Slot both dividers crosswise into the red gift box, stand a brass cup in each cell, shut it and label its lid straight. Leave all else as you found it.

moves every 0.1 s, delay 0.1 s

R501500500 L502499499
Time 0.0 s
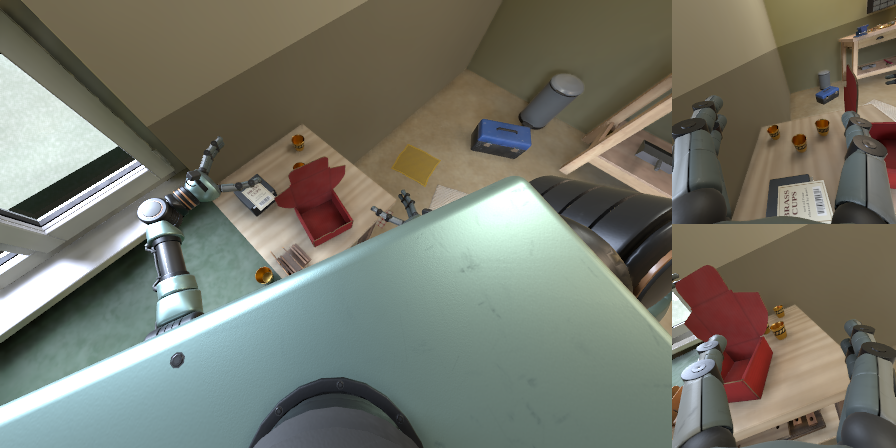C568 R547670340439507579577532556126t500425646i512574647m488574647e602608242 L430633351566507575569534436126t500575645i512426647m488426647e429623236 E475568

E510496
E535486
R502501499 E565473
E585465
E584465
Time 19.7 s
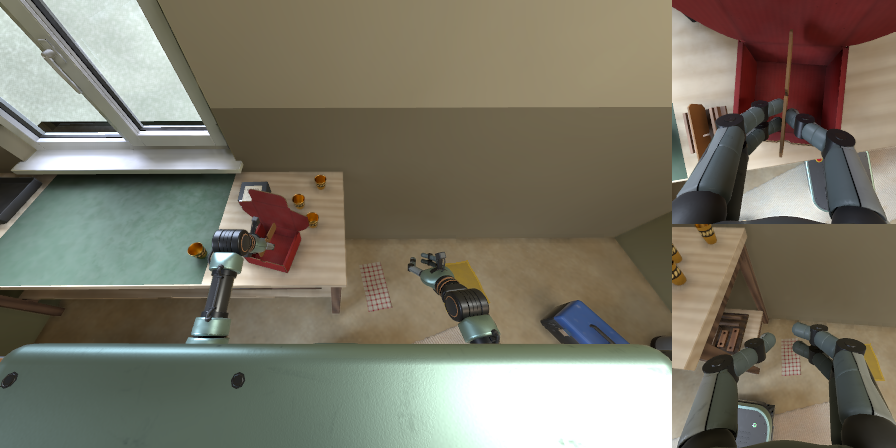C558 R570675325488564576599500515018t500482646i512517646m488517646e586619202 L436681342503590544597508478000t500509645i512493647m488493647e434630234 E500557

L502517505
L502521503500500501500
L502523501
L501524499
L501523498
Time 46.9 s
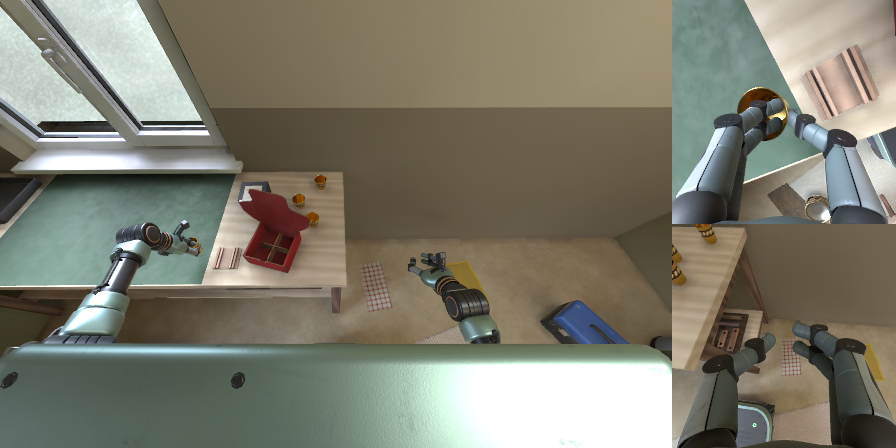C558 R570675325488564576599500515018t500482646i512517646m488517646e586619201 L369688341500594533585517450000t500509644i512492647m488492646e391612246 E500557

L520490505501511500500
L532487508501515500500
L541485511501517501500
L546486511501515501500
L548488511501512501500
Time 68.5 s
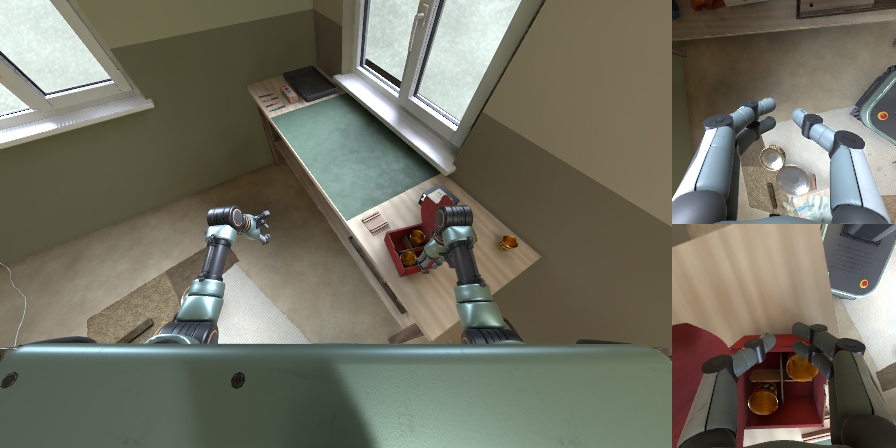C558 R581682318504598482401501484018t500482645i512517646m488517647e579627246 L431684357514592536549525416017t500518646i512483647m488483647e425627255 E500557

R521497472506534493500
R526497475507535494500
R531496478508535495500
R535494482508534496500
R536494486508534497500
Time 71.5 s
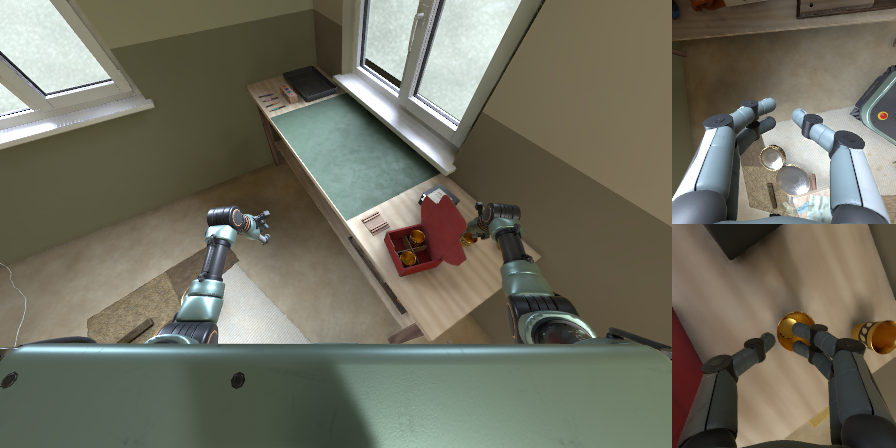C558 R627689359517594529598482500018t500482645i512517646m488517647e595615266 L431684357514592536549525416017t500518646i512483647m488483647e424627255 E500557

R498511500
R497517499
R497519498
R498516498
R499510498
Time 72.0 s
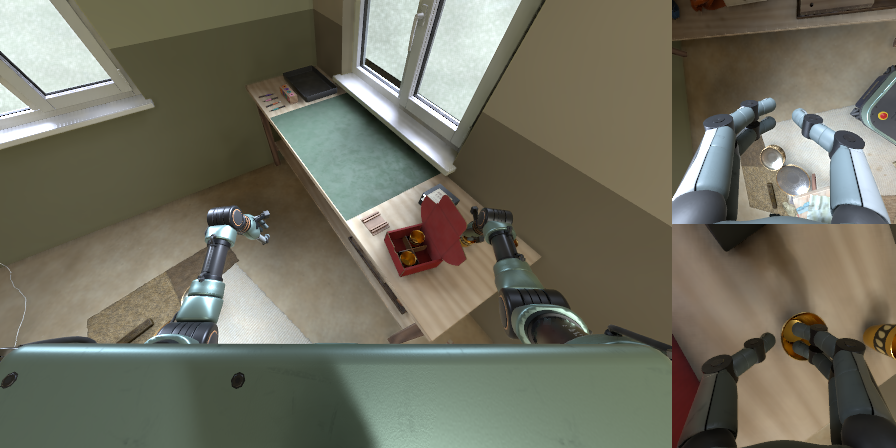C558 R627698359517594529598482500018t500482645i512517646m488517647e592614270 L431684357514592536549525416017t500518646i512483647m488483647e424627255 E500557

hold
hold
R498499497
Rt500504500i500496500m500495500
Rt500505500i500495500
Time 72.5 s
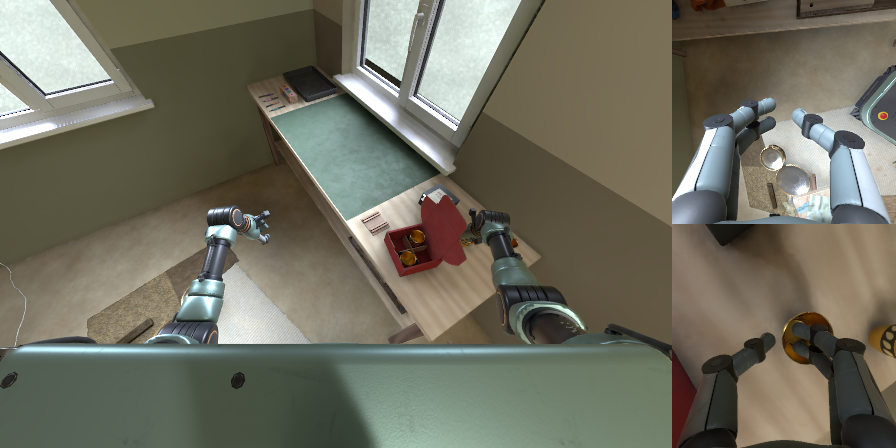C558 R627699359517594529598482500017t500482645i512516646m488517647e591614271 L431684357514592536549525416017t500518646i512483647m488483647e424627255 E500557

Rm500494500
Rt500505500i500495500m500494500
Rt500505500i500495500m500494500
Rt500505500i500495500m500494499
Rt500504498i500497498m500496498
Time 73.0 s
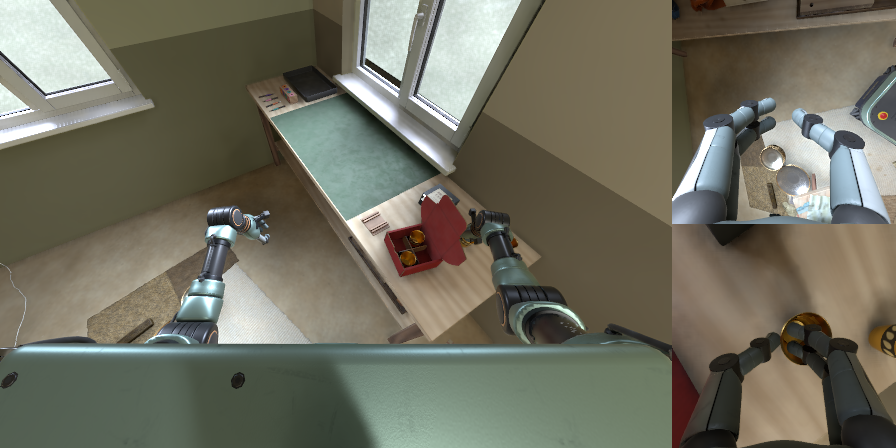C558 R627699359517594529598482500005t500488646i512511647m488510648e591614271 L431684357514592536549525416017t500518646i512483647m488483647e424627255 E500557

Rt500513493i500490495m500489494
Rt500521488i500484492m500483491
Rt500523486i500482491m500481490
R499498498t500523487i500482491m500481491
R499494498t500522488
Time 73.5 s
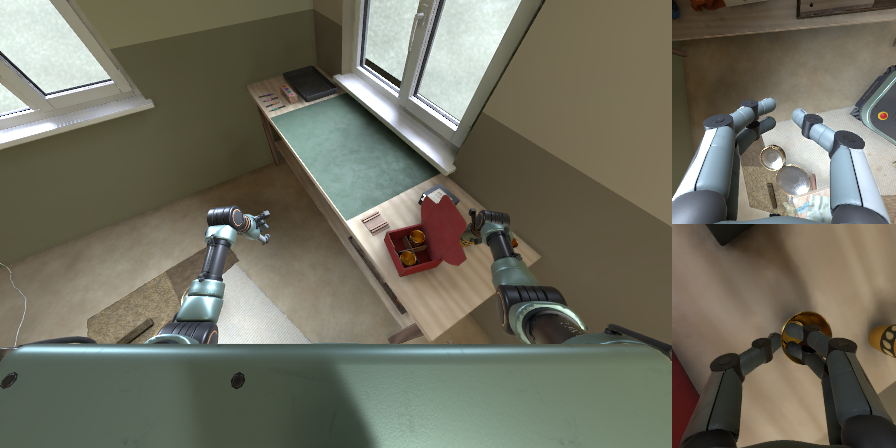C558 R627699359517594529598482500002t500490644i512510646m488509646e591614271 L431684357514592536549525416017t500518646i512483647m488483647e424627255 E500557

R499489498
R499481498i500482491m500480490
R499474498
R499477498
R499484498
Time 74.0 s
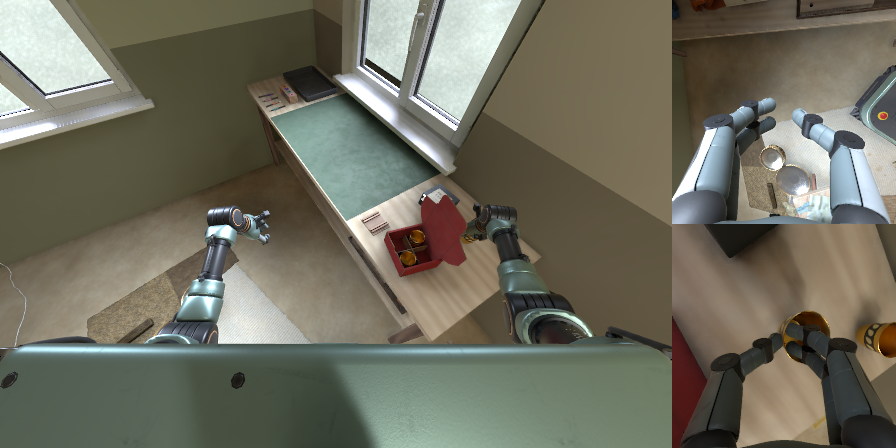C558 R627690359517594529598482500001t500491644i512510646m488509647e594615267 L431684357514592536549525416017t500518646i512483647m488483647e424627255 E500557

R498493498
hold
R499499499
hold
hold
hold
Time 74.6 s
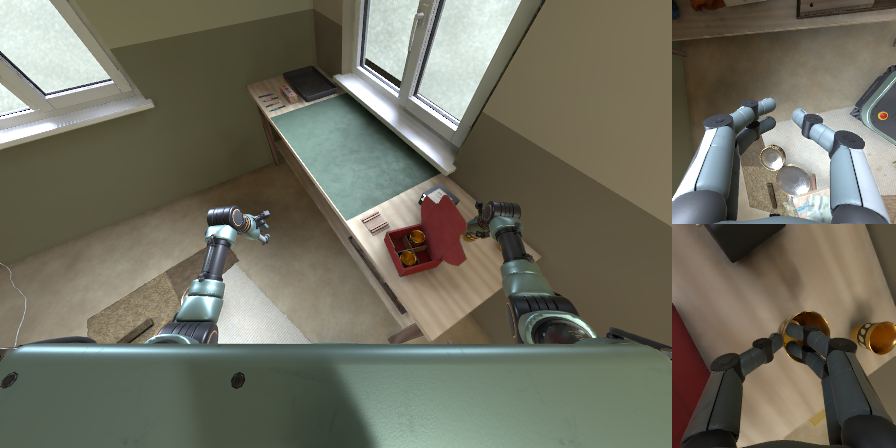C558 R627688359517594529598483500001t500491644i512510646m488509647e595615266 L431684356514592536549525416017t500518646i512483647m488483647e424627255 E500557

R499496492500499500500
R499492484500498499500
R501488472500496499500
R501484462500495499500
R500480455500495498500
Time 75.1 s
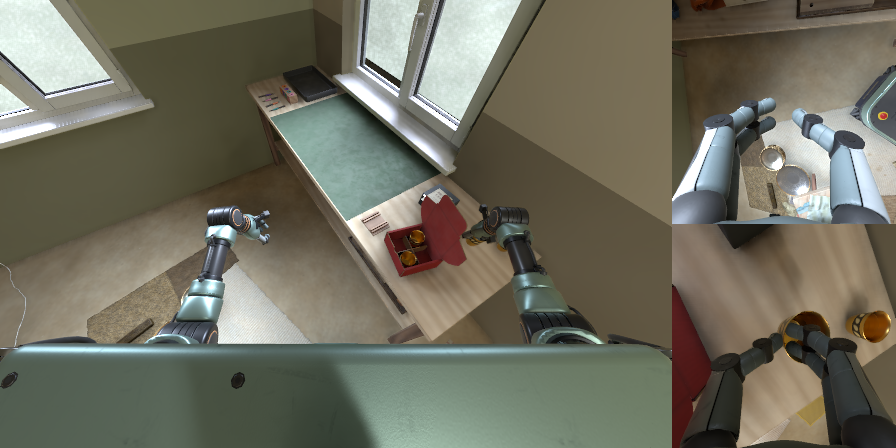C558 R627683349516594530598481505001t500491644i512510646m488509647e602615252 L431684356514592536549525416017t500518646i512483647m488483647e424627254 E500557

R497479454500495498500t500520489m500479489
R493479455
R488480457499499499500
R481481459499502498500
R475482462500506498500
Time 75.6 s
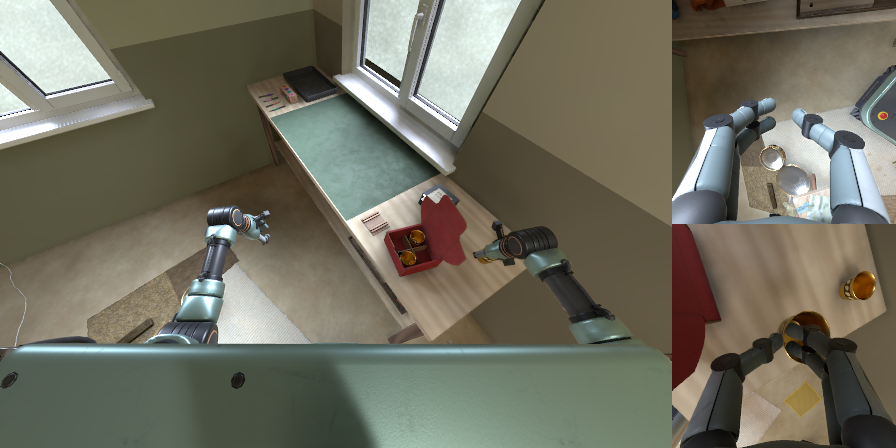C558 R622672326518594530597478509001t500491644i512509646m488509647e619602229 L431684357514592536549525416017t500518646i512483647m488483647e424627255 E500557

R471482465500509499500
R467483468500510499500
R464488474500511498500
R461492480500511499500
R463497489499509499500
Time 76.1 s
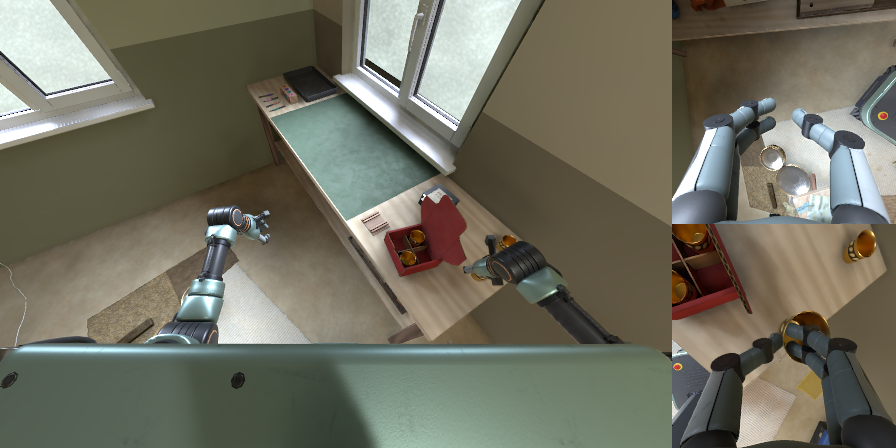C558 R605665311526593527597476491001t500491644i512509646m488509647e615604219 L431684357514592536549525416017t500518646i512483647m488483647e424627255 E500557

R464501497499507499500
R466505503500506499500
R468507507500506499500
R467510512500507499500
R469511518500507499500
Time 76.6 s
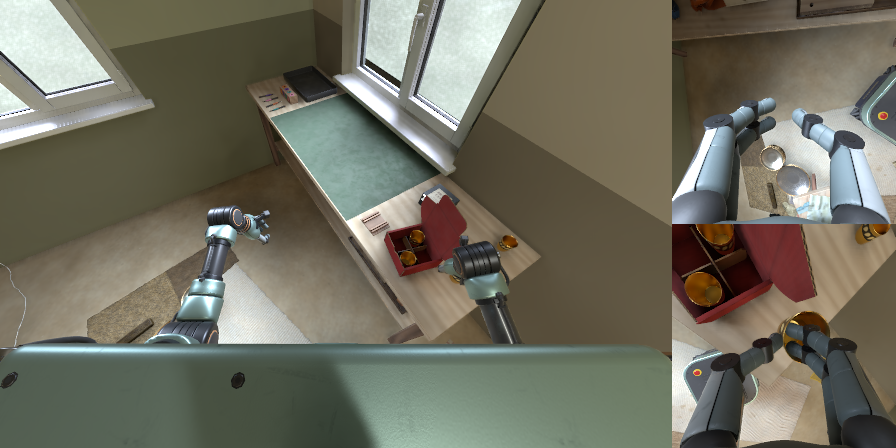C558 R589667312530593523595474480001t500491644i512509646m488509647e586624219 L431684357514592536549525416017t500518646i512483647m488483647e425627255 E500557

R473511526500508499500
R480511533500509498500
R489510541500511498500
R496510545500512498500
R501510545500511498500
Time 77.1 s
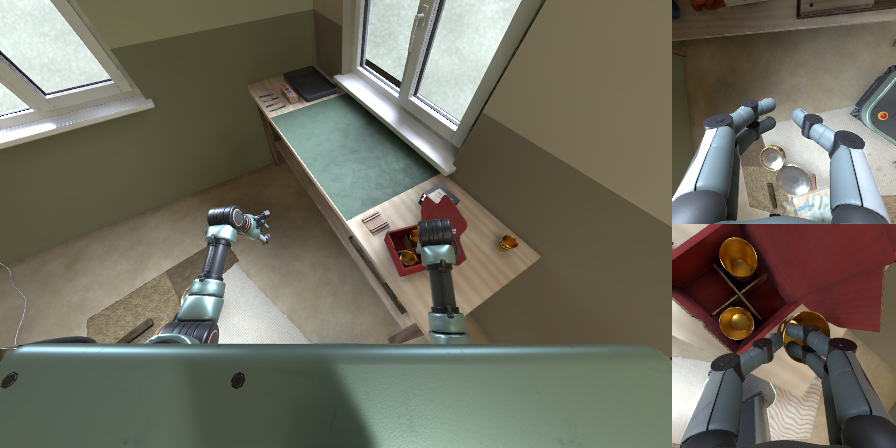C558 R580672330536592516589471464001t500491644i512509646m488509647e558631238 L431684357514592536549525416017t500518646i512483647m488483647e425627255 E500557

R502511540501510499500
R501513524501507499500t500519490i500481491
R500515508
R498511500
hold
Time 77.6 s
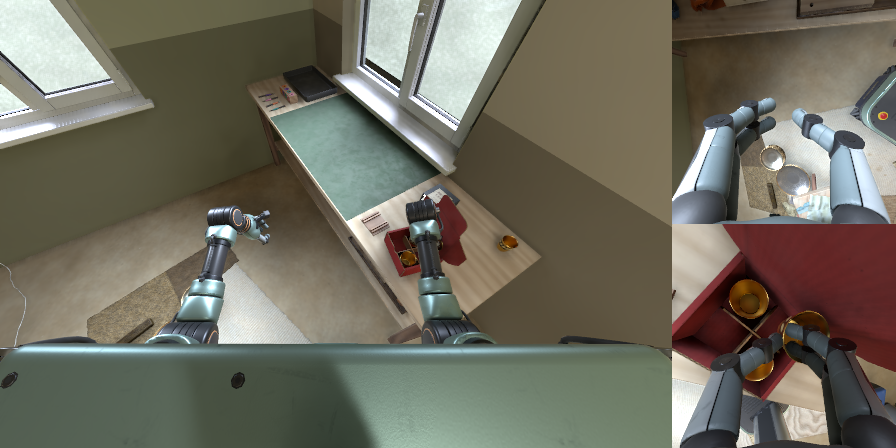C558 R580680344540591511583470453001t500491644i512509646m488509647e556628256 L431684356514592536549525416017t500518646i512483647m488483647e425627255 E500557

hold
hold
hold
hold
R500505499
R500511499
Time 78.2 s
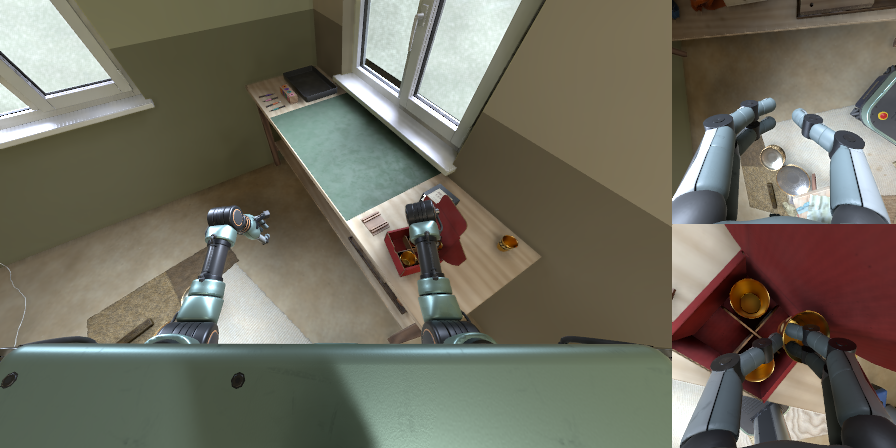C558 R580680344539591512583470453001t500491644i512509646m488509647e556628256 L431684357514592536549525416017t500518646i512483647m488483647e425627255 E500557

R499518499500500500500
R499524499
R500527499
R499527499500500500500m500478488
R499522499
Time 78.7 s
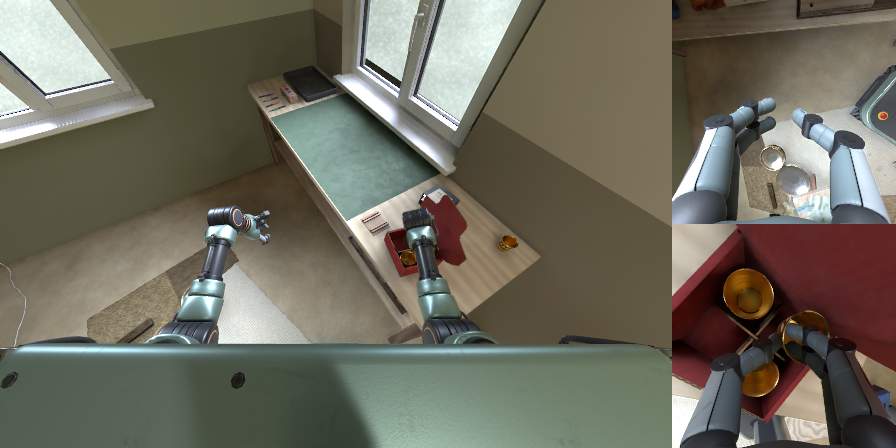C558 R580691344539591511583470453001t500491644i512509646m488509647e557628257 L431684357514592536549525416017t500518646i512483647m488483647e425627255 E500557

R498516499
R499509499
R499505499t500514493i500486493m500483492
Rt500505498i500495498m500494498
Rt500499500i500501500m500501500
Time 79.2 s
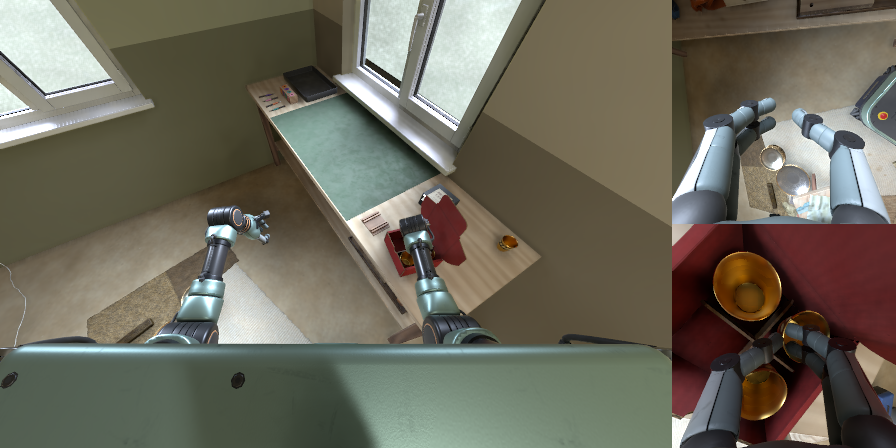C558 R580699345539591511583470453001t500491644i512509646m488509647e557627259 L431684357514592536549525416017t500518646i512483647m488483647e425627255 E500557

Rt500498500i500502500m500502500
R499500498t500497500i500503500m500503500
hold
Ri500502500
hold
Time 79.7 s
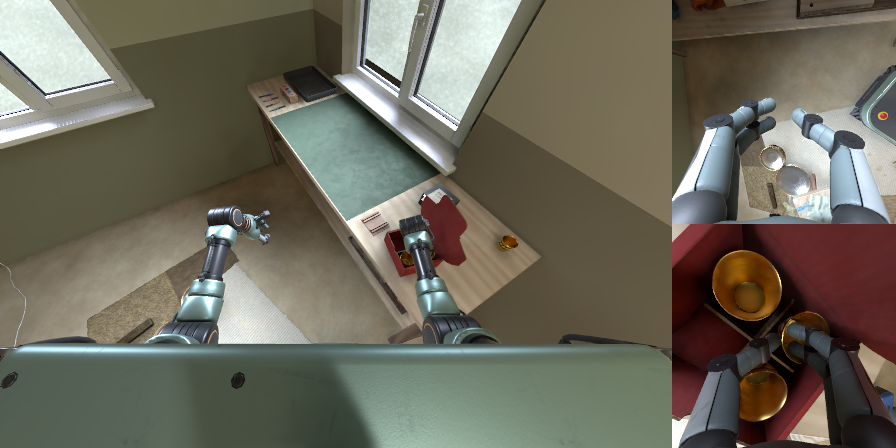C558 R580699344539591511583470453009t500487644i512513646m488513647e557627259 L431684357514592536549525416017t500518646i512483647m488483647e425627255 E500557

Rm500502500
Rt500499500i500501500
Rt500498501
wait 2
R499493499 L499497495501498498500
R499485499t500499500 L498493491502495496500
R498474498 L497486484504490494500
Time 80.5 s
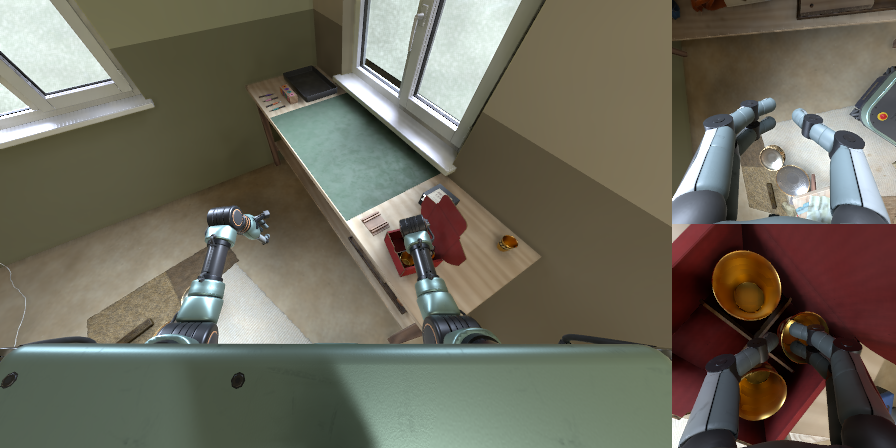C558 R580697344539591511583470453012t500485645i512514646m488514647e557628258 L431683355515592537551525418017t500518646i512483647m488483647e423627252 E500557

R499465496499499500500t500497500i500503500m500503499 L497479478506486491500
R502459488498496500500 L497476476507484489500
R505455480496492499500 L497477476507485489500
R507456473494490499500m500501500 L498483482505489492500
R508458471494489499500 L498491489503493495500
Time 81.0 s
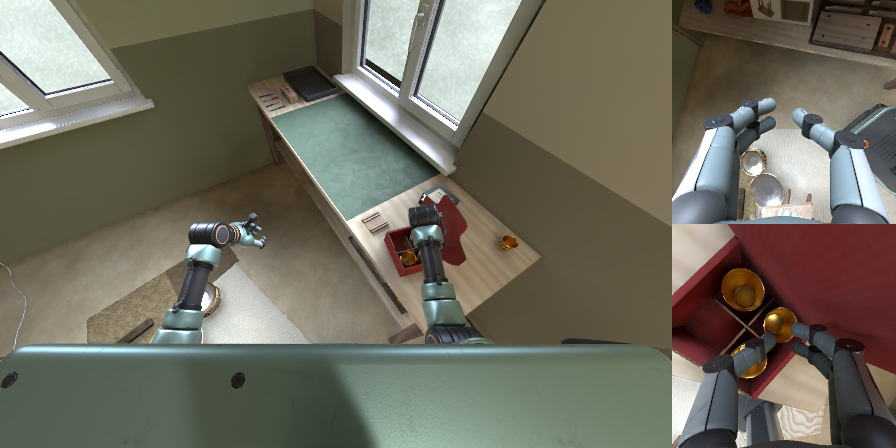C558 R582676339539592511587468461017t500482645i512516646m488517646e559630251 L430671345518584551574523436017t500518646i512483647m488483647e414627234 E500557

R509460473494487498500 L499496496
R510462475493485498500
R514468480493483498500 L498501499500500500500
R517472485493479498500
R521479492493475498500
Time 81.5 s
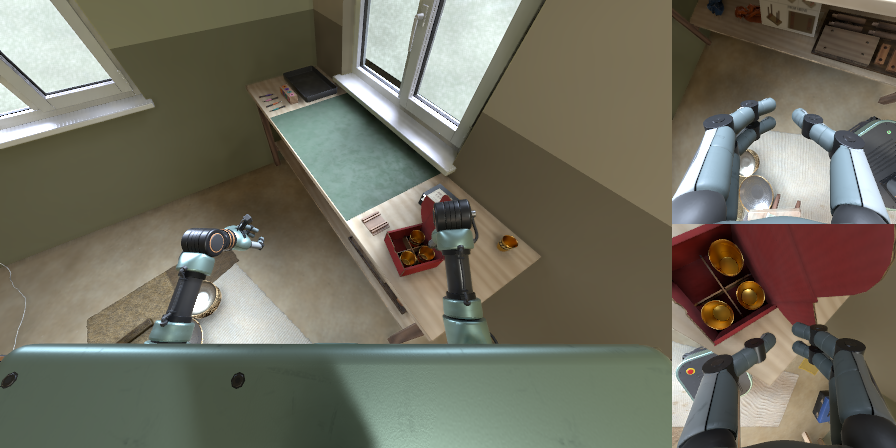C558 R588657327538592511592463487018t500482645i512517646m488517646e568630244 L430669344519583553577521440017t500518646i512483647m488483647e413627232 E500557

R524486498493472498500 L499501499
R529491504494471498500
R532494507494472498500
R537497508494475498500
R540499509495479498500
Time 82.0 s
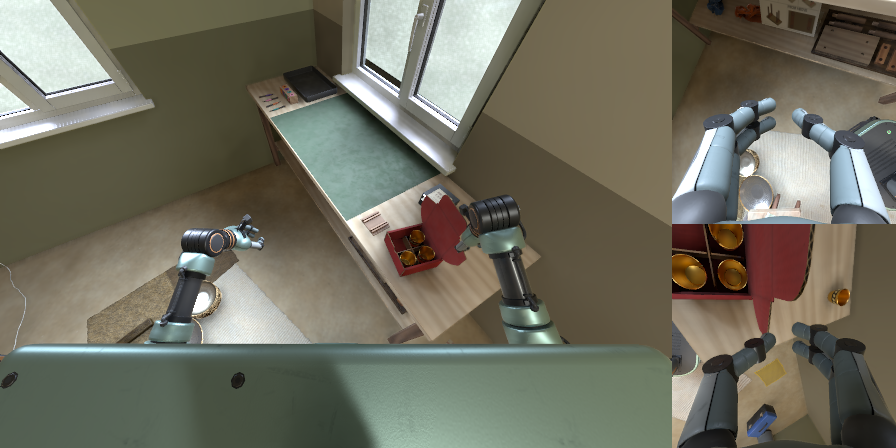C558 R604649328534592519581461543018t500482645i512517646m488517646e603617241 L430669344519583553577521440017t500518646i512483647m488483647e413627232 E500557

R543501510496484498500
R547503511496487498500
R549504512496489498500
R550504512496490498500
R550504512495489497500
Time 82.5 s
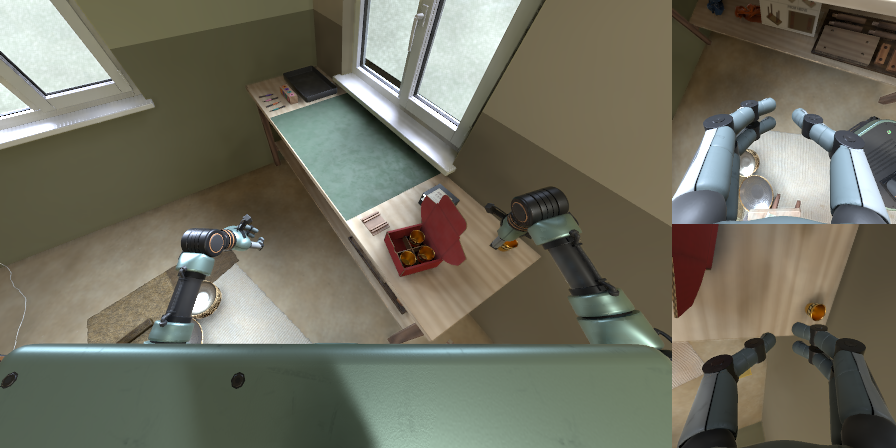C558 R627650334532593520566463565018t500482645i512517646m488517646e618603242 L430669344519583553577521440017t500518646i512483647m488483647e413627232 E500557

R550504512493487496500
R549505514491485496500
R547505515490484496500
R545505515488483495500
R540505514488483495500
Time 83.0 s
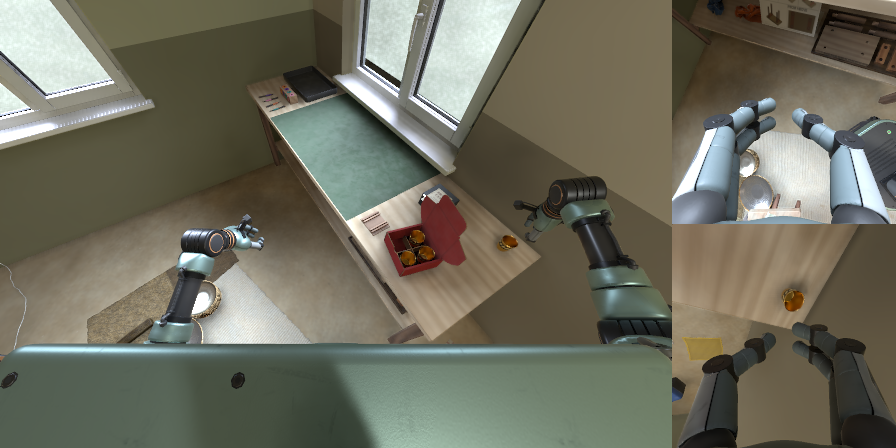C558 R655653342532594514545471584018t500482645i512517646m488517646e618600254 L430669344519583553577521440017t500518646i512483647m488483647e412627232 E500557

R527504510491487496500
R516502506494491497500
R506500501
hold
R498499497
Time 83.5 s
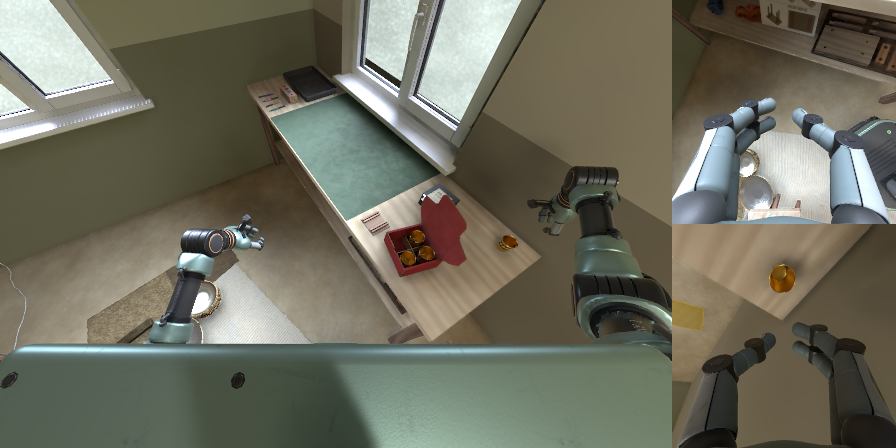C558 R669655348535593507525483595018t500482645i512517646m488517646e613597270 L430669343519583553577521440017t500518646i512483647m488483647e412626231 E500557

hold
hold
hold
L498501499
L497502499
R497499497
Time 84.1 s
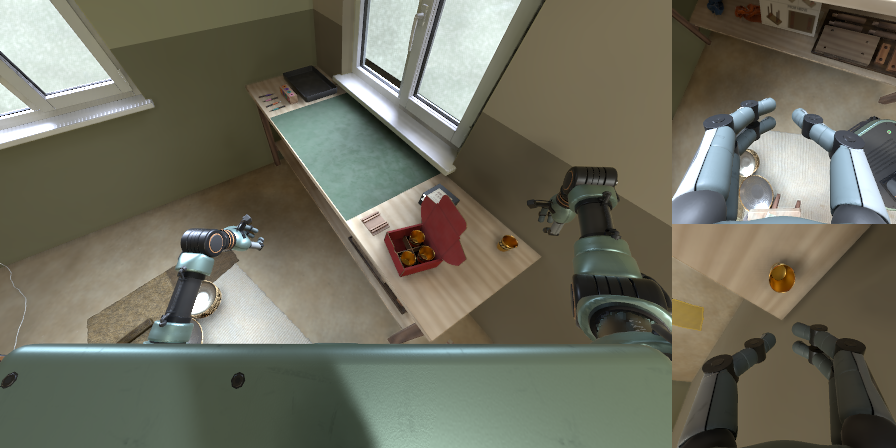C558 R669655348535593508525483595018t500482645i512517646m488517646e613598270 L430669344519583553577521440017t500518646i512483647m488483647e412626232 E500557

hold
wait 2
R499500498 L498502499
R499505498e496503510 L498506499e507508506
R498512497e497511509 L498513499e507516506
R498519497e496517509 L499521499e508522506
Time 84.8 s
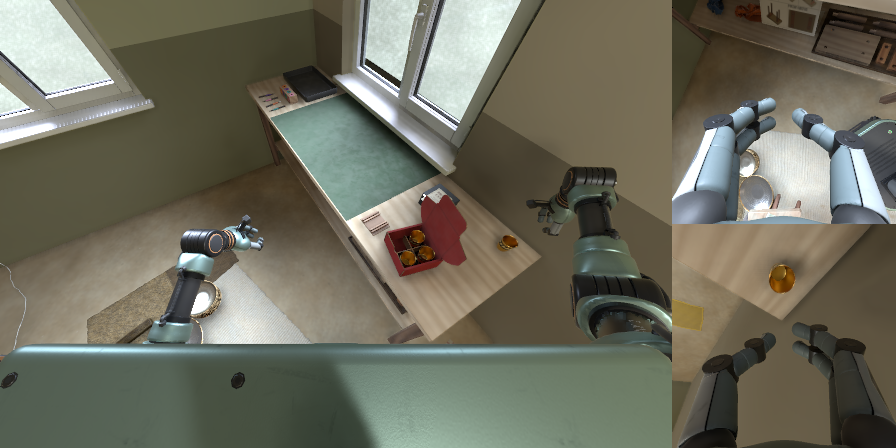C558 R669655348535593508525483595018t500482645i512517646m488517646e613599270 L429670344519583553577521440017t500518646i512483647m488483647e412627232 E500557

R499524497e495519510 L499526499e509524505
R499524498e495519511 L499526499e509524505
R498522498e496518510 L499523499e508523505
R498520498e496518509 L498521498e507523505
R498520497e497518509 L498521498e507523505
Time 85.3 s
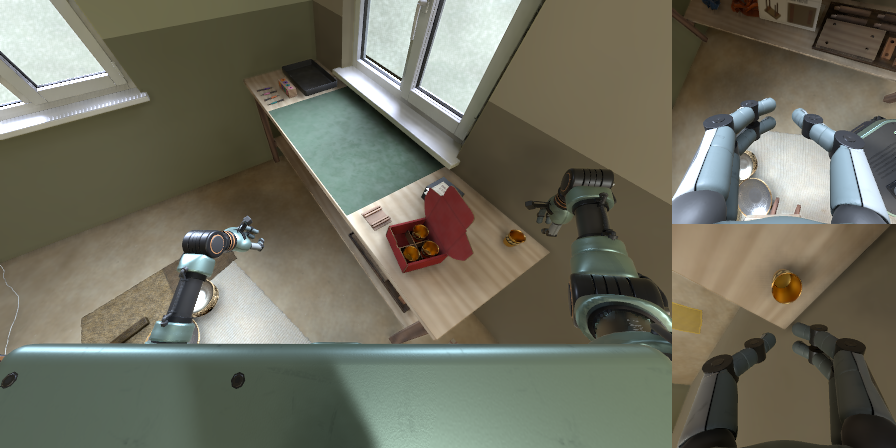C558 R669657348535593508526483595018t500482645i512517646m488517646e612598270 L430671344519583553577521440017t500518646i512483647m488483647e413627232 E500557

R499518497e497517509 L499520499e507523506
R499518497e497517509 L499521499e507523506
R499519498e497517509 L499521499e507523506
R498516498e497517508 L498518499e506522505
R498511497e498514508 L498512499e504520506
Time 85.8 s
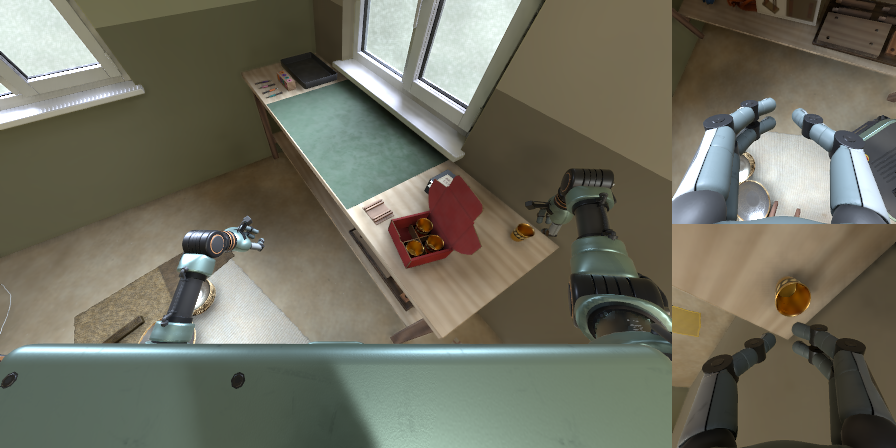C558 R669657348535593508525483595018t500482645i512517646m488517646e613598270 L430671344519583553577521440017t500518646i512483647m488483647e413627232 E500557

hold
hold
hold
hold
hold
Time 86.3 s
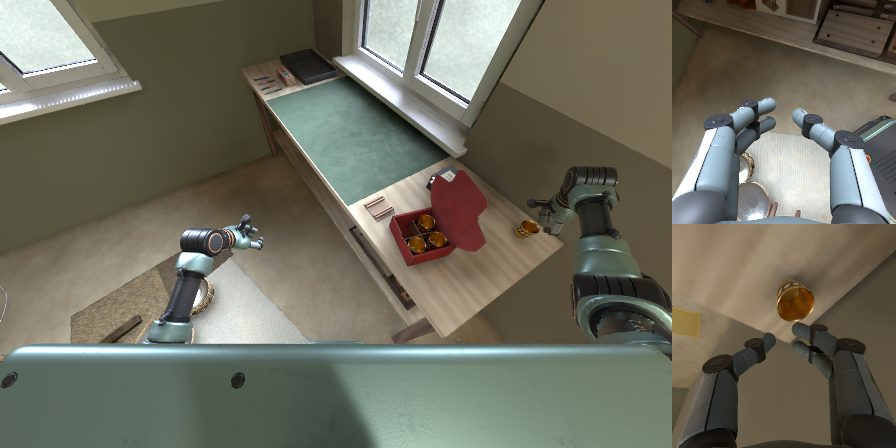C558 R669655348535593507526483595018t500482645i512517646m488517646e613598270 L429669344519583553577521440017t500518646i512483647m488483647e412626232 E500557

R498506499 L499501499
R498513500
R498517501
R497515501
R497508499
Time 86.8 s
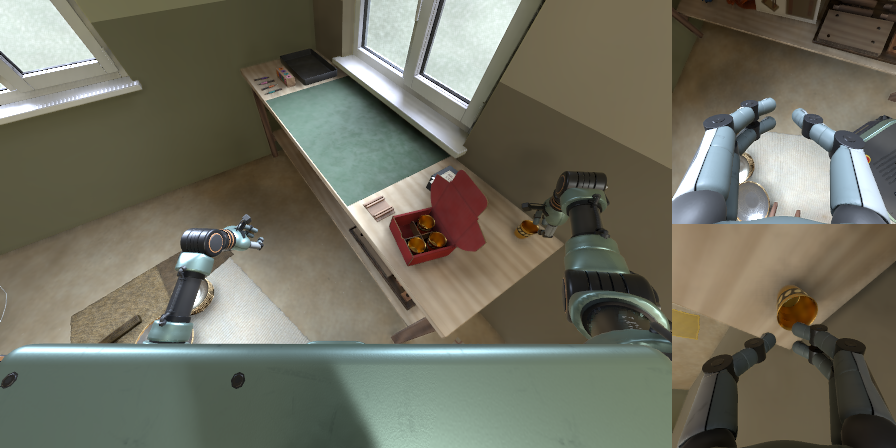C558 R669661349535593507526483595018t500482645i512517646m488517646e611598272 L430669344519583553577521440017t500518646i512483647m488483647e412626232 E500557

R498502497500500499500
hold
hold
R498505498
R498512497
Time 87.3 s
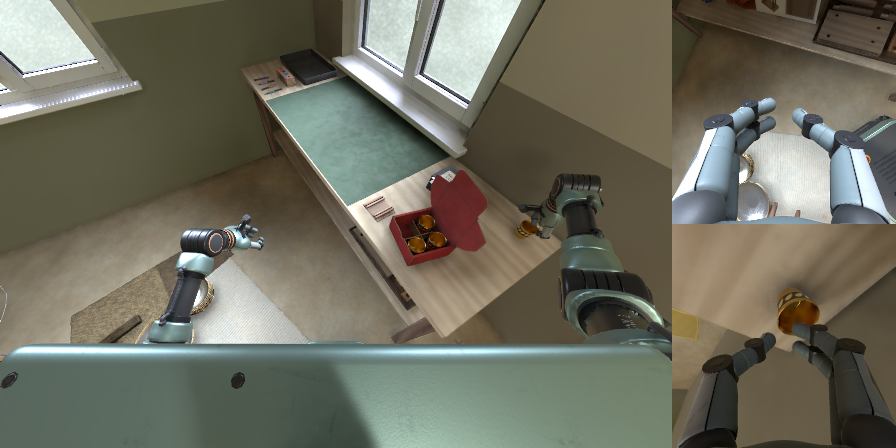C558 R669663349536593507525483595018t500482645i512517646m488517646e610599274 L430669344519583553577521440017t500518646i512483647m488483647e412626232 E500557

R498517497
R499519497500500500500
R498515497
R497510496
hold
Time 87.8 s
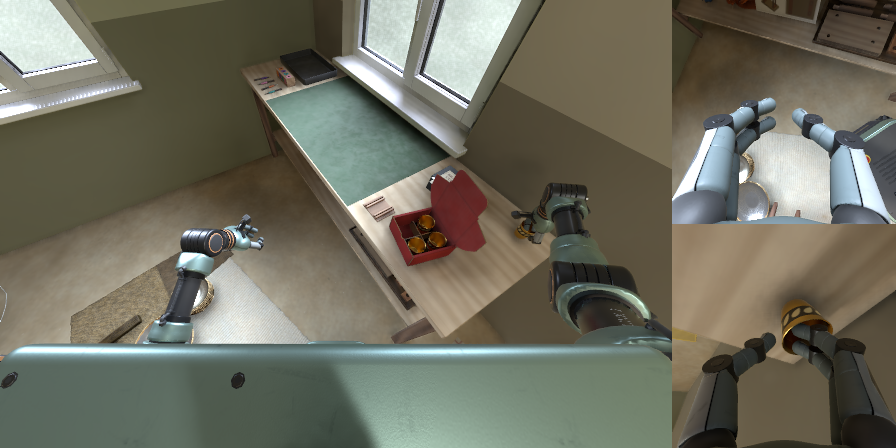C558 R669672349536593507525483595018t500482645i512517646m488517646e607599277 L430669344519583553577521440017t500518646i512483647m488483647e412626232 E500557

R498500497
hold
Rt500505500i500496500m500496500
hold
Rt500505500i500496500m500496500
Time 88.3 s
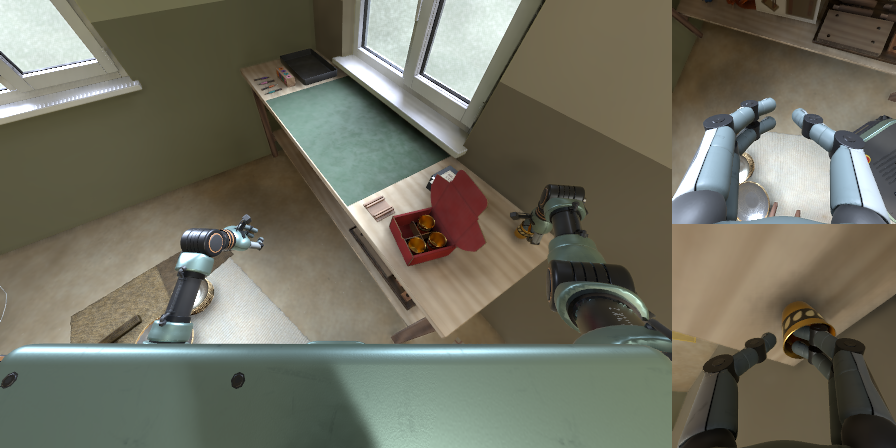C558 R669672349536593507525483595012t500485645i512515646m488515646e607599277 L430669344519583553577521440017t500518646i512483647m488483647e412626232 E500557

Rt500505500i500496500m500496500
Rt500505500i500496500m500496500
Rt500505500i500495500m500495500
Rt500501500i500495500m500500501
Rt500505498i500496499m500497499
Rt500514493i500490495m500489495
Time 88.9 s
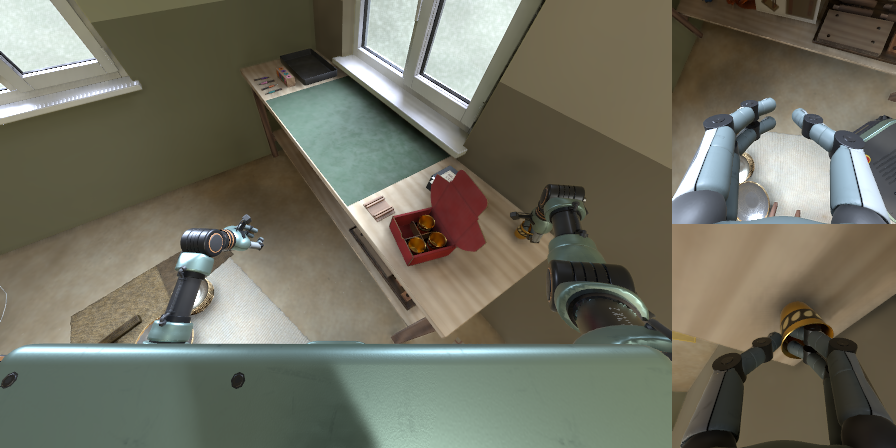C558 R669672349536593507525483595004t500490646i512511647m488511647e607599277 L430669344519583553577521440017t500518646i512483647m488483647e412626232 E500557

Rt500523487i500484491m500482491
R498496497t500524486i500482491m500481491
R498491497t500524486i500481491
R498484496t500523487
R499476497i500480490m500482491
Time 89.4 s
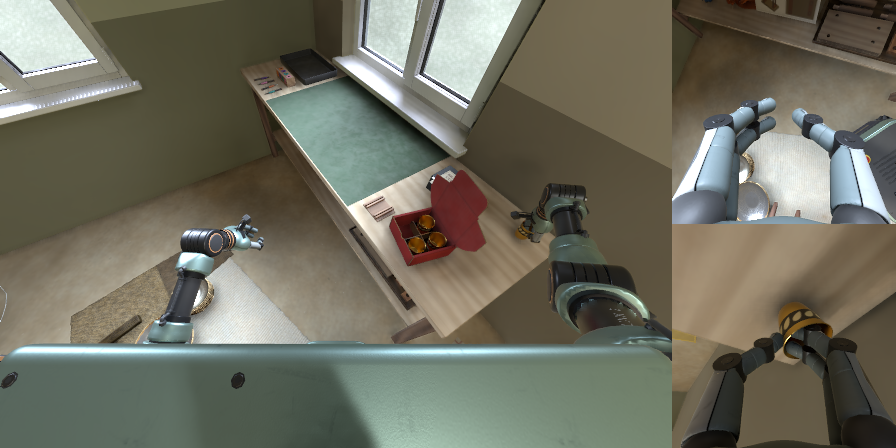C558 R669671349536593507525483595000t500493644i512511647m488509646e607599276 L430669344519583553577521440017t500518646i512483647m488483647e412626232 E500557

R499475497t500522488
R498481497
R498489497
R499495498
hold
